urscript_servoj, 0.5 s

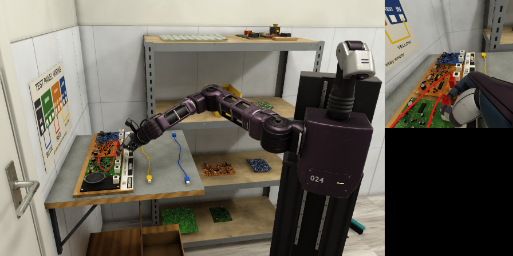R joints 74 130 -96 97 42 -63 162, 75 -742 920, 41 -62 -67, -89 -45 -12, 2, tips 15 32 102, 13 54 105, 6 37 53, -8 36 47, -18 35 43. Torso joints 570. Base. Camera 949 -127 1434, -87 -31 -37, -34 94 2
servoj([1.2845, 2.2631, -1.6774, 1.6953, 0.7246, -1.1021, 2.8329])
rq_move(250)
set_thumb([0.015, 0.032, 0.102])
set_index([0.013, 0.054, 0.105])
set_middle([0.006, 0.037, 0.053])
set_ring([-0.008, 0.036, 0.047])
set_little([-0.018, 0.035, 0.043])
set_torso([0.570])
set_base([0.000, 0.000, 0.0000])

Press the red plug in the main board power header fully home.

servoj([1.2808, 2.2256, -1.7152, 1.6891, 0.6769, -1.1231, 2.8676])
rq_move(255)
set_thumb([0.019, 0.067, 0.078])
set_index([0.023, 0.008, 0.073])
set_little([-0.018, 0.035, 0.042])
set_base([0.000, 0.000, -0.0001])
